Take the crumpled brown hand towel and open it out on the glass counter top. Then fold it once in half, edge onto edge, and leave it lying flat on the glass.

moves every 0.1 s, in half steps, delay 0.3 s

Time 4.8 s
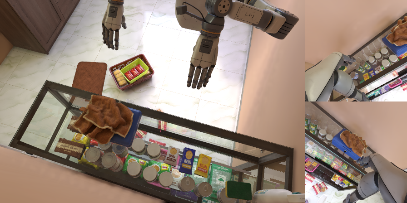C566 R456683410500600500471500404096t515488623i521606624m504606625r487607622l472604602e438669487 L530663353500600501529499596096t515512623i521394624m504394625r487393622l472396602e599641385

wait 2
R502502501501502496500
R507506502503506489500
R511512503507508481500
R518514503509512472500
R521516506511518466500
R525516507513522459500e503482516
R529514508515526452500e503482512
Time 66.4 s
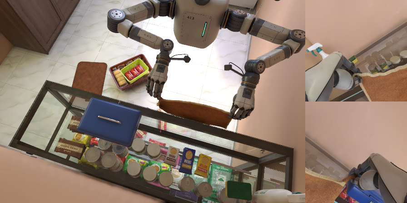C566 R495718350476574438485434427000t515542625i521552626m505545624r487547621l472549609e453687432 L576724329482590461525543587000t516462625i522448626m505455625r488453622l473451609e646694407

R480516420498500507500e528514469 L478514432498500499500
R480514420495498506500e529514471 L477508430494498500500
R480512420495498504500 L477508430494498500500
R480510418495500504500 L477506430494500502500
R480510418495500504500 L477506430494500502500
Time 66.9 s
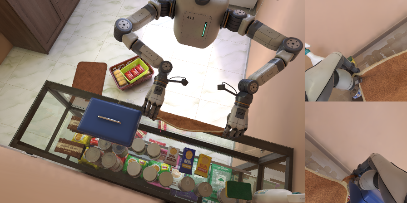C566 R490725329468572438490432427000t515542625i522552626m505545624r487547621l472549609e461692423 L571731311485590460527543586000t516462625i522448626m505455625r488453622l473451609e635693394

R480512420495498506500 L478508432494498500500
R480510427495498506500e551524468 L479506435494498500500
R483508434495500504500e554524471 L481506443494498500500
R488506452494500502500e548520478 L487506458
R493502469 L492504473496500501500
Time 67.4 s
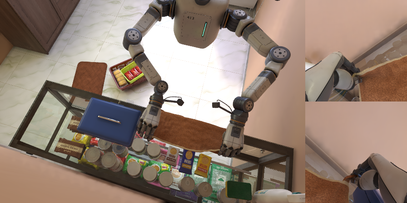C566 R484729307466568435494430429000t515542625i522552626m505545624r487547621l472549609e473699414 L565733291485588455526547584000t516462625i522448626m505455625r488453622l473451609e619695385

R497498484498500501500 L497500488
hold
hold
hold
hold
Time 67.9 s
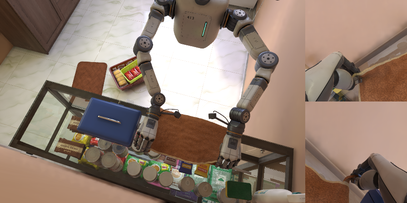C566 R482730298465566433495428431000t515542625i522552626m505545624r487547621l472549609e481702411 L562734283485587452525550583000t516462625i522448626m505455625r488453622l473451609e612697382

hold
hold
L499500498
hold
L500500500
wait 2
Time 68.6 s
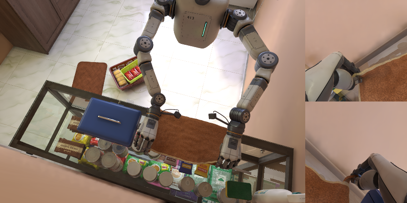C566 R482730298465566433495427431000t515542625i522552626m505545624r487547621l472549609e481702411 L562734283485587452525550583000t516462625i522448626m505455625r488453622l473451609e612697382

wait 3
R497504490496498501500 L497500490498500501500
R494506479492498502500 L494502481494500502500
R493508475490498503500 L491504476494500502500
R494508479492498502500 L493502477494500502500
R497506488 L496502487
R499502496498500501500
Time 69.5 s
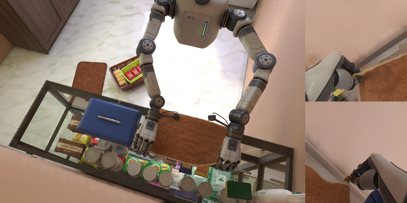C566 R481731294465562430497424435000t515542625i522552626m505545624r487547621l472549609e486706409 L561734280484585450525553581000t516462625i522448626m505455625r488453622l473451609e609698381

hold
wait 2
Rt506540476 Lt505458476
Rt504529484i498483492m500498497r499507502l498506502 Lt503468484i497517492m500502497r499494501l498494501
Rt501501497i500507500m499522504r499519502l496520503 L500498500t500497497i499493500m499480503r499483502l496481503
Rt500474501i500525501m499537504r499535501l499533500 Lt499524500i500475500m499465501r499468501l498470501
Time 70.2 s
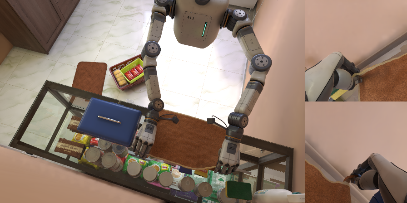C566 R481731292465560429498423436000t515542625i522552626m505545624r487547621l472549609e489708409 L560734278484584448525554580000t516462625i522448626m505455625r488453622l473451609e606699381

Rt501466501i500530499m499537502r500525500l501526499 Lt499533501i500471499m500469502r500469499l501472499
Rt501468500m500518497r502512498l502515498 Lt500529501m500484499r501481498
Rt500486499i500511498m500506497r501507498l502508498 Lt500512499i499489499m500491499l502491498
Rt500496500 Li500497499m500495499
Ri500501500m500501500 Ll501498499
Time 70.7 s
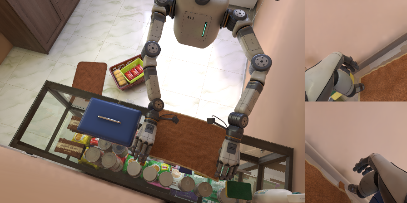C566 R481731292465560429498423436055t515513625i521581626m504583626r487579623l471583610e489708409 L560734278484584448525554580054t515489625i521419626m504420626r487417622l471417611e606699381

Rt500501500
hold
R500498500
R500496500 L499498498
R499496498
R499496498 L499496498498500501500
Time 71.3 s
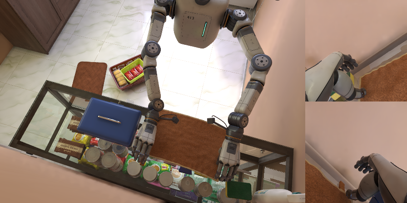C566 R481731292465560429498423436060t515509624i521585625m504584625r487585622l472587609e489708409 L560734278484584448525554580061t515491624i521416625m504415625r487415622l472413609e606699381

R502494499 L498494494496500501500
R500488500 L497492490494500502500
R499484498 L494490487492500502500
R499482498 L495488483488500503500
R501480498 L492484479487500506500
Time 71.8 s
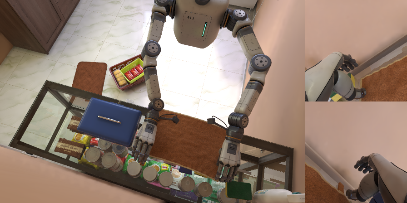C566 R481729292465560429498423436060t515509624i521585625m504584625r487585622l472587609e489707409 L560733276484583446525556579061t515491624i521416625m504415625r487415622l472413609e605699381

R500480500 L492482479487500506500
R502474506499500498500 L494476487487500504500
R504468513500500494500 L499466498490500503500
R511466530502500491500 L508460521494498502500
R518468547501502489500e437460525 L514460542494498502500
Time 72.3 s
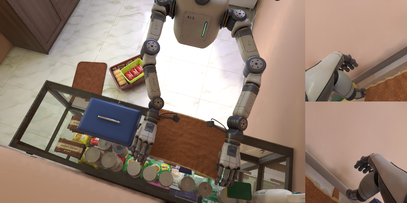C566 R481724292465561429497423436060t515509624i521585625m504584625r487585622l472587609e487704409 L558728272480575437522566572061t515491624i521416625m504415625r487415622l472413609e601702380

R524478566500500487500e431462533 L522470560494500502500
R528492581498500488500e430474539 L527482577e594504535
R529502591498500488500e435486540 L529494591496500501500e593508539
R534506600497500488500e443494540 L530502602496500501500e590512550
R535512604497500490500e451500538 L533510605496502501500e586514558
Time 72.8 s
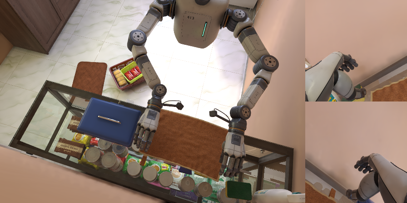C566 R486717307471564429489424436060t515509624i521585625m504584625r487585622l472587609e470695416 L562719284480572434521569569061t515491624i521416625m504415625r487415622l472413609e620703385

R534520600498500492500e460508533 L533518603494502502500e574512559
R531530597496498493500e467516529 L531530597492502502500
R531544589493496496500e478526519 L529542590490504503500
R529554583494496500500e483534513 L526552582488506503500
R526556574492494502500 L522554575487506506500
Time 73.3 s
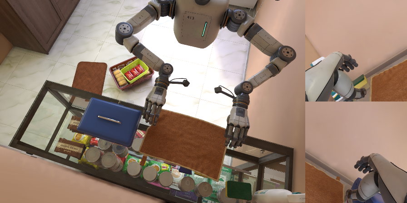C566 R495721334477563426483422439060t515509624i521585625m504584625r487585622l472587609e457696426 L571722311478567429520574564061t515491624i521416625m504415625r487415622l472413609e642707401

R519550557492496502500 L518548559489506505500
R514538540496496501500e501524502 L511536543493506504500
R509522522498498501500e500510500 L507524523
R505508509 L503512510500500500500
R502502501 L501506502
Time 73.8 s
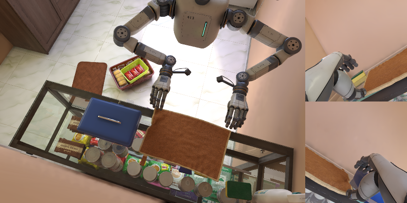C566 R502733352480558421486418444060t515509624i521585625m504584625r487585622l472587609e454704429 L576733329472558423520582554061t515491624i521416625m504415625r487415622l472413609e651709413

hold
hold
hold
R498508499 L501508496
R498516499 L500516492
R495528497 L498530486
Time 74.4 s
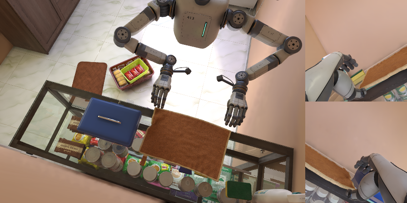C566 R502734353480557421486418444060t515509624i521585625m504584625r487585622l472587609e455705428 L576734331472557423520582554061t515491624i521416625m504415625r487415622l472413609e651709414

R493538496 L499542482
R493542496e504518499 L500546479
R494542495e507516496 L499546482
R496536493 L498538486
R496530493 L497532490
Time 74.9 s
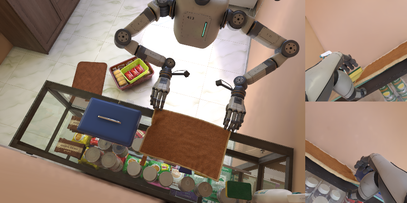C566 R500742352480557421486418444060t515509624i521585625m504584625r487585622l472587609e455709429 L576743327472558423520582554061t515491624i521416625m504415625r487415622l472413609e649713411

R496520495 L498520492
R499514498 L499512496
hold
R500506500
Ri500498500
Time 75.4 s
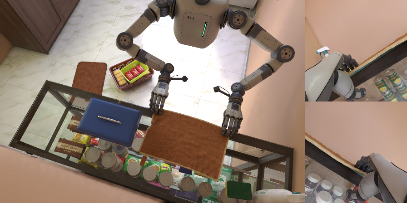C566 R500749351480557420486418445062t515509624i521586625m504586625r487585621l472587609e456713428 L576750324472558423520582554061t515491624i521416625m504415625r487415622l472413609e646717409

Ri500497500m500497500
hold
R500504500 L500502500
R500502500i500496500m500496500 L501504504
R501502502 L502504508
R502502506 L503504512m500501500
R502502508 L505504515
R502502508 L506504515t500499500
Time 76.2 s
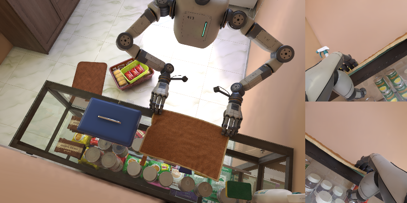C566 R500749351480557420486418445061t515509624i521585625m504586625r487585621l472587609e456713428 L576751325472558423520582554061t515491624i521415625m504415625r487415622l472413609e646717409

R502502506m500496500 L505504515i499501501m500502500
R502502506 L504504513
L503502510500500500500i500502501
R501502504 Li500503500m500503500
Ri500497501 L501504502
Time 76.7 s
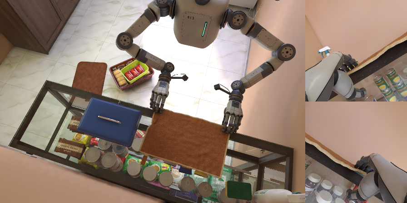C566 R500749352480557420486418445060t515509624i521584625m504584625r487585621l472587609e456713428 L577751329472557423520582554062t515491624i521414626m504414625r487415622l472413609e648716411

Lm500503500
Ri501498500m500498500 Li500503500
hold
R500502500t500505500i500495500m500493500r500495500l501494500 L500502500t500494500i500505499m500507499r500505500l500505500
R501492502m500494500 L500494500i500504500m500506500
R501484502t500505500r500495500l500495500 L500488500t500495500i500505500r500505500l500505500
R499486496t500504500i500495499m500494499r500495500l500495500 L499488496t500496500i500505500m500505500r500505500l500505500
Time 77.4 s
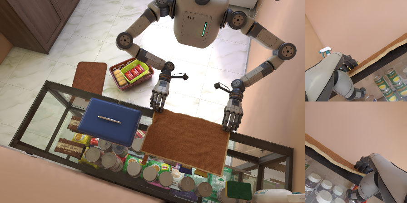C566 R500748353480557420486418445059t515509624i522583626m504584625r487585621l472587609e456713428 L577751330472557423520582553060t515490624i521415626m504415626r487415622l472413609e648716412

R497490490t500504500i500494499m500494499r500495500l500495500 L497490490t500496500i500505500m500505500r500505500l500505500
R497494488t500504500i500494500m500495500r500495500l500495500 L496492487i500505500m500505500r500506500l500505500
R495496489t500504500i500496500m500496500r500495500l500495500 L497492488t500497500i500505500m500505500r500506499l500505500
R497496488t500504500i500496500m500496500r500495500l500495500 L497494488t500497500i500505500m500505500r500506499l500505500
R497494488t500504500i500495500m500495500r500495500l500495500 L497494488t500496500i500505500m500505500r500505500l500505500
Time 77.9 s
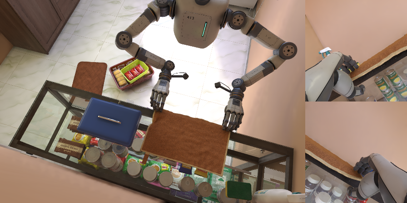C566 R500746352480557421486418444042t515517624i521575625m504574625r487576622l473577609e455712429 L577749329472557423520582554044t515482624i521423625m504423625r487424622l472423609e648715411

R497494488t500504500m500496500r500495500l500495500 L497494488t500496500i500505500m500505500r500504500l500505500
R497496488t500504500i500495500m500496500r500495500l500495500 L497494488t500496500i500505500m500505500r500505500l500505500
R498496494t500504500i500495500m500496500r500495500l500495500 L498496494t500496500i500505500m500505500r500505500l500505500
R500494500t500504500i500495500m500496500r500495500l500495500 L500496500t500496500i500505500m500505500r500505500l500505500
R501494504t500505500i500495500m500496500r500495500l500495500 L501494504t500496500i500506500m500505500r500505500l500505500
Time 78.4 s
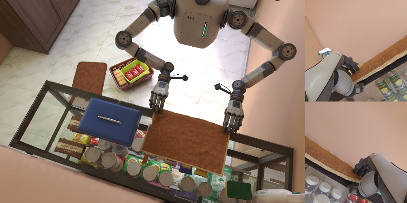C566 R499744349480557421486418444030t515523624i521568625m504567625r487568622l472569609e455711428 L576747325472557423520582554031t515477624i521431625m504431625r487432621l472431609e647716410

R501496504t500505500i500495500m500496500r500495500l500495500 L501494504t500496500i500506500m500506500r500505500l500505500
R501496502t500505500i500495500m500496500r500495500l500495500 L501496504t500496500i500506500m500506500r500505500l500505500
R501496502t500505500i500495500m500496500r500495500l500495500e499490498 L501496502t500495500i500506500m500506500r500505500l501505500
R501496504t499505500i500494500m500495500r500495500l500495500 L501494502t500495500i500506500m500506500r500505500l501506500
R501496504t499505500i500494500m500495500r500495500l500495500 L501494504t499495500i500507499m500506499r500505500l500505500
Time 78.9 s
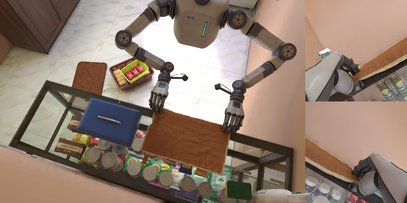C566 R499743349480557421486418444016t515530624i521560626m504561625r487560622l472561609e455710429 L576746326472557423520582554017t515472624i521439626m504439626r487441622l472439609e648715410

R501496504t500505500i500494499m500495500r500495500l500495500 L501496504t499495500i500507499m500507499r500505500l500505500
R501496502t500505500i500493499m500495500r500495500l500495500 L501496502t500495500i500506499m500506499r500505500l500505500
Rt500505500i500494499m500495500r500494500l501495500 Lt500495500i500505499m500505500r500505500l500505500
Rt500507500m500495500 Lt500494500i500505499m500505500
R500500500t500505499i499497499 Lt500492499
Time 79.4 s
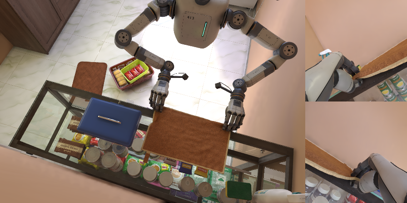C566 R500742350480557421486418444002t515536625i521553626m504554625r487552622l472553609e455709429 L576744326472557423520582554002t515465625i521448626m504448626r487449622l472447609e648714411

Rt502521493i498489496m501494497 Lt501489497i499506498m500504498
Rt504536483i497480491m501490494 Lt503472489i498515494m501509495
Rt507546474i497474487m501487492 Lt505459479i497523489m502513493
Lt507456475i498526487m502515492
hold
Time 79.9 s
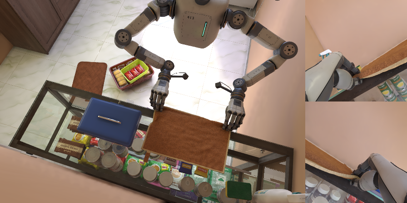C566 R500742350480557420486418445000t514537626i521551626m504551626r487547622l473549609e455709429 L576744326472557423520582554000t514463625i521448626m503450627r487452622l472452609e648714411

Rt507543475
Li497526487
R501500502 L501502502
R503498510502500499500 L503500510502500499500
R506494519504500499500 L506498519504500499500
R509490531506502498500 L509492531506498498500
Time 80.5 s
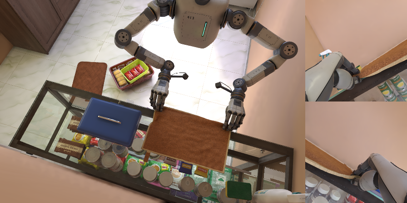C566 R500742350480557420486418444000t514539625i522550626m505551626r487547622l473549609e455709429 L576743326472557423520582554000t515460625i521449626m503451626r487453622l472452609e649714411

R510488535506502498500 L510488535506498498500
R509490529504502499500 L509490529506498498500
R506494519504502499500 L506494519
hold
hold
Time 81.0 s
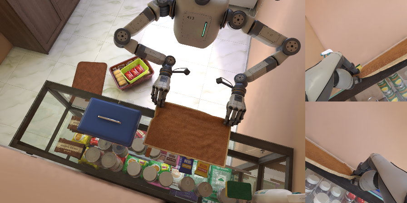C566 R501740357480561423485420441000t514539625i522550626m505551626r487547622l473549609e454708430 L578742333474561425520580557000t515461625i522449626m503452626r487453622l472452609e652710416

L500500500
hold
R502498499 L502498499502500499500
R501492496504500499500e499488498 L501492496506498498500
R497484490510502497500e501474496 L497484490511498495500
R495474485519502494500 L495474485519498492500
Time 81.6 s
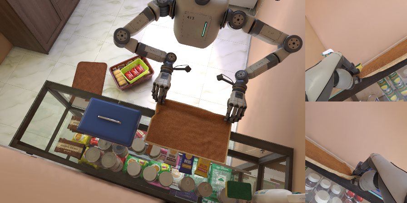C566 R502739358479562424484421440000t514539625i522550626m505551626r487547622l473549609e454708430 L579741335474562426520579558000t515461625i522449626m503452626r487453622l472452609e653709417

R494464479525502493500 L494462479524496491500
R491460476529504493500 L493458475528496490500
R490460472531504493500 L491460471532498488500
R490460467533502490500 L488462468534498488500e474482455
R489462464535500490500 L488464466534498488500
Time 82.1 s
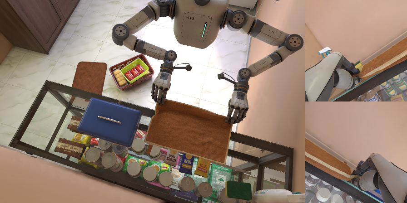C566 R501733355481574435479432429000t514539625i522550626m505551626r487547622l473549609e453699430 L578735331480574435522568570000t515460625i521449626m503452626r487453622l472452609e651707413

R488466460535500490500 L486466460535500490500m502513492
R487470456532500488500 L485472456535502490500
R485474450532500488500e527470479 L481476451533502490500
R482480447533500490500e536474473 L480482447533500490500
R482488441529500491500e545486464 L479490442530500489500
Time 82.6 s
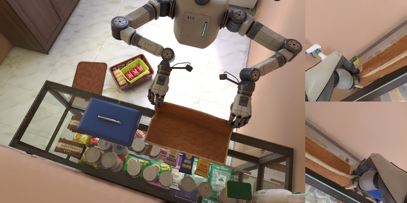C566 R498724346487592462473460412000t514540625i522550626m505551626r487547622l473549609e457689428 L575725322488591461526540588000t515460625i522449626m504452626r487453622l472452609e641702399

R481500435524500491500e553498459 L479500437524500491500
R478512433519500494500 L481510435519500494500
R476520434513500496500 L480522433513500496500
R478534440508502498500 L482534439508498498500
R479544444 L483544444504498499500
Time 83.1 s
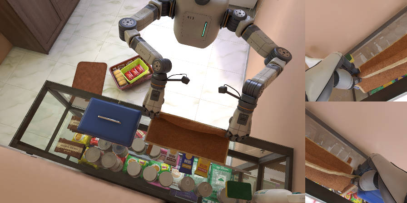C566 R494721331496599488471488405000t514540625i521550626m505551626r487547622l473549609e470686418 L570722308496599488530513595000t515460625i522449626m504452626r487453622l472452609e619696385

R484550453 L488550452
R487548464 L493548462
R491538476 L496538474
R494524487 L497524484
R496512495
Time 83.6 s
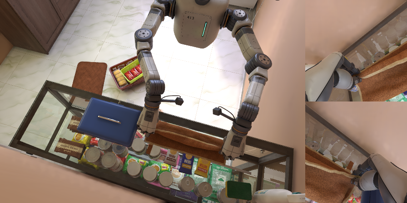C566 R489731317498600494471493405000t514540625i521550626m505551626r487547622l473549609e487693409 L565732293498600494530506595000t515460625i522449626m504452626r487453622l472452609e599697380

R498504499500500500500 L501504498
hold
hold
hold
hold
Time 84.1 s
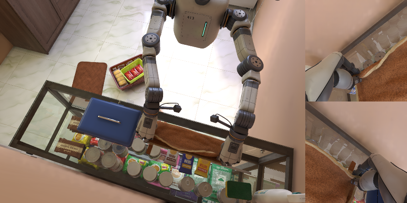C566 R488735314498600493471493405000t514540625i521550626m505551626r487547622l473549609e490695408 L565737291498600493529507595000t515460625i522449626m504452626r487453622l472452609e595698380

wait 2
Rt507541477i497477488m500488494r500501500l499501500 Lt506460477i497524488m501512493l500499500
R500498500498500501500t504525488i499492496m499499497r499509501l497509501 L500498500498500501500t503476488i499509496m500501496r499491501l498491501
R499498498496500501500t502497498i500511500m500515500r499521501l498520501 L500498500496500501500t501504498i500490500m500486500r499479502l498479501
R499498498494500502500t501480500i499522500m501521501r500522501l501525500 L500498500494500502500t500520500i499481500m500477500r500478501l500478500
R499498498492500502500t501476500i499522499m501517500r501513499 L499498498494500502500t500525501i499478499m500480500r501483499l501486499
R499498498492500502500t500482501m500511500r501509499 L499498496492500502500t500518501i499485499m500487499l501492499
R499498496492500502500t500494500i500505500m500505500 L499496496490500503500t500506500i500494499m500495499l501495499
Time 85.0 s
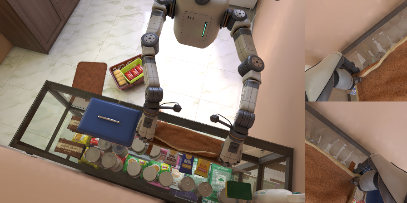C566 R488735314497600491471491405003t514540623i522557626m504560625r486562623l470563610e488695409 L565736290498600491529509595002t515460623i522443626m504443626r486438623l470437611e598699380

R498498494490500503500m500502500 L498496494490500503500
R498496494490500503500t500501500i500499500 L498498494490500503500t500499500i500501500l501498500
R498498494490500503500i500499500 L496498495491500505500
R499498496492500502500 L499498496493500504500
R499500498496500501500 L501498496
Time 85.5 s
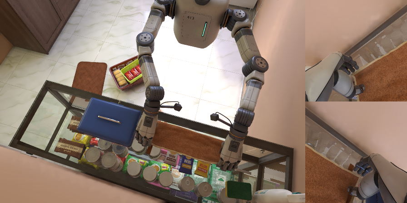C566 R488734312495598483471482406041t515519624i521575625m504574625r487574622l472576610e482695410 L564736289495598483529517594041t515481624i521425625m504425625r487426622l472424609e603701380

L499498498498500501500
hold
hold
hold
R501490502498500501500t500488500i500512500m500512500r500512500l500512500 L501490502498500499500t500512500i500487500m500488500r500487500l500488500
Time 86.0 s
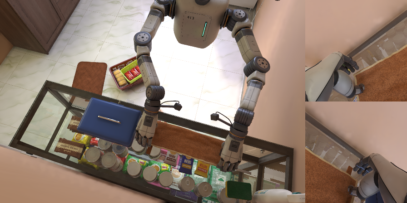C566 R487734311493597479472478407040t515519624i521574625m504574625r487574622l472576610e481696411 L564735288493597479528522593040t515481624i521426625m504425625r487426622l472423609e604702380

R501476504494500502500t500476500i500524500m500522501r500518501l500520497 L501478504494500502500t500524500i500475500m500478501r500479500l500479496
R503458510492500502500t500471499i500525500m500525501r500525500l501520494e479472513 L503458512490500503500t500527500i500474500m500475501r500475500l500479493
R506444519488500503500m500520499r500518499l500515493 L508442519488500503500t500520498m500480499r500481499l500486494
R513438538487500504500i500508498m500511499r500512499l499509495 L513434538488500503500i500492498m500489499r500488499l500492496
R522436554487500504500r500506499l499504498 L518434555487500504500i500497499e574484526
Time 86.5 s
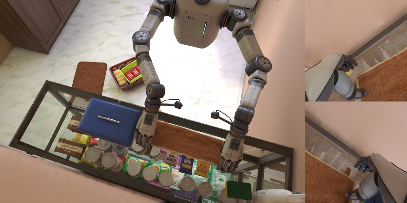C566 R488729312492597475472474408085t515497625i521597626m504595626r487594623l472595607e478693412 L564730289492596475528526592085t515503625i521402626m504404626r487405623l472404606e608701381

R529438569488500503500i500503499 L524436572487500504500m500499500e581486534
R534444580488500503500 L526440582488500503500e576488538
R534450578490500503500l500501500 L526446580490500503500e566492539
R531456568493500504500 L524452572490500503500e555490538
R523468549495500504500 L518466553494500502500
